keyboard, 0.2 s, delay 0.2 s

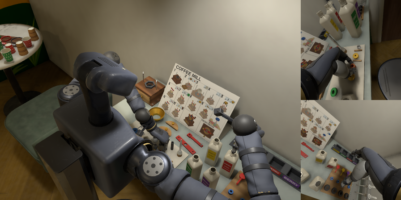R 344 799 590, 0 100 0, 70 0 71, 96, tips 15 -12 123, 21 106 124, 4 106 125, -13 107 122, -28 104 102. L 37 1104 760, -5 98 -17, -96 0 27, 5, tips 15 -32 124, 16 -59 125, 7 -44 64, -10 -41 57, -21 -40 52. Base. Camera 1939, -1 70 72, 100 1 0

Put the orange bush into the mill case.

L> a3 r26 w26 q7 x5 ring 0 -2 -1
